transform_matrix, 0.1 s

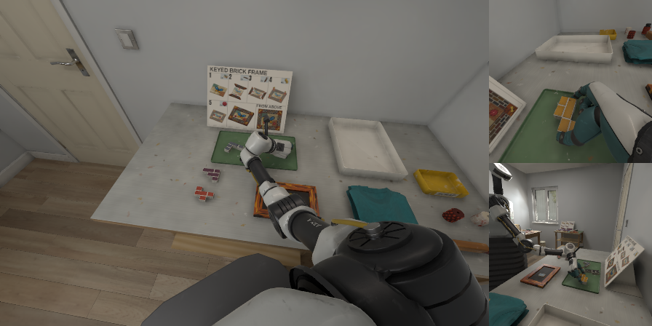R 539 -501 32, 51 -40 -77, -62 -78 0, 47, tips 15 6 125, 15 92 125, 7 44 65, -10 41 57, -22 40 52. Base. Camera 73 -42 663, 56 -31 -77, -48 -88 1
matrix: 0.599 -0.621 0.506 0.539 -0.477 -0.784 -0.397 -0.501 0.643 -0.003 -0.766 0.032; gripper: 0.047; thumb: 0.015 0.006 0.125; index: 0.015 0.092 0.125; middle: 0.007 0.044 0.065; ring: -0.010 0.041 0.057; little: -0.022 0.040 0.052
base: 0.000 0.000 0.000

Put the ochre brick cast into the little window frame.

matrix: 0.670 -0.483 0.564 0.535 -0.372 -0.876 -0.307 -0.498 0.642 -0.004 -0.767 0.047; gripper: 0.032; thumb: 0.016 0.028 0.123; index: 0.016 0.070 0.125; middle: 0.007 0.045 0.063; little: -0.021 0.041 0.052
